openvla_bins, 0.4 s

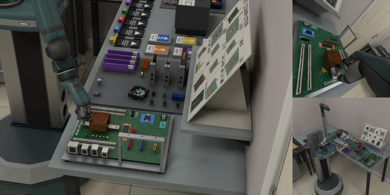R -211 65 1537, -2 80 60, 55 51 -66, 0, tips 6 39 124, 26 55 126, 7 44 70. Base. Camera 1040, 2 -80 -60

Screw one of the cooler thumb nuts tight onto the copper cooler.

127 128 128 128 128 128 0 130 129 127 127 129 128 128 128 128 128 128 128
